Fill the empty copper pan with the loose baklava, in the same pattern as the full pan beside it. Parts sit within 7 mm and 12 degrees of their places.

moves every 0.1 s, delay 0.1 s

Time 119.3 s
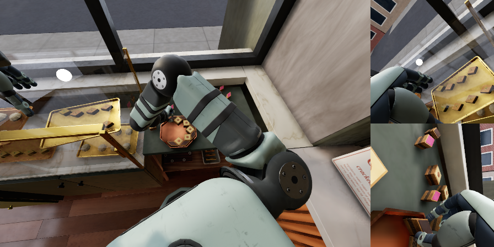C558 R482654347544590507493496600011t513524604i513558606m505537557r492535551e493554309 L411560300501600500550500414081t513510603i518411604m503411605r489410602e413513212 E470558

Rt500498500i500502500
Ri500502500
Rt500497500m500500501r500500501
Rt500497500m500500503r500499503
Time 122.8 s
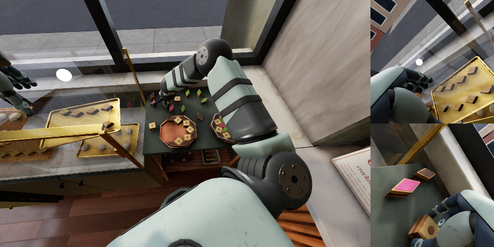C558 R469656374500600500463500593023t512515604i512564606m505537562r492534555e519554326 L411560300500600500550500414081t513510603i518411604m503411605r489410602e413513211 E470558

Rt500504500i500494500
Rt500501500i500497500
Rt501504499i501495499m500500499r500500499
Rm500500497r500500498
Rt501507499i501493499
R500499498m500500497r500500498
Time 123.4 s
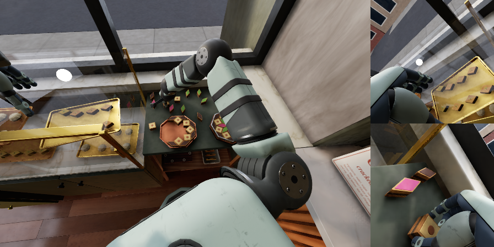C558 R469656374500600500463500593019t513517604i513560606m505537560r492534554e519554326 L411560300500600500550500414081t513510603i518411604m503411605r489410602e413513211 E470558

Rt500506499m500500498r500500498
hold
hold
R501495499
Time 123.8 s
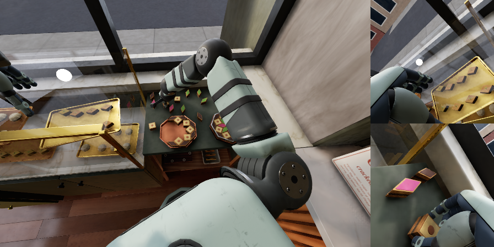C558 R469656374500600500463500593018t513517604i513560606m506537558r492534552e519554326 L411560300500600500550500414081t513510603i518411604m503411605r489410602e413513211 E470558

R501490499
R501483498501497500500
R501479496501494500500
R503479492500490500500
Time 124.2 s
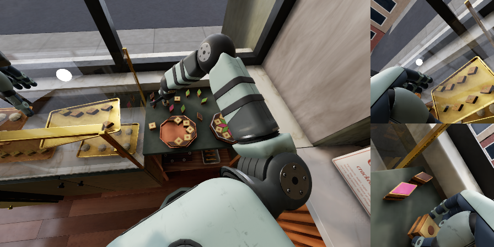C558 R469651374500600501460500592018t513517604i513560606m506537558r492534552e520552326 L411560300500600500550500414081t513510603i518411604m503411605r489410602e413513211 E470558

R504482488500485500500e519485500
R505486483500482500500e522487501
R506490479500481500500e521489500
R507493476500480500500e519490499
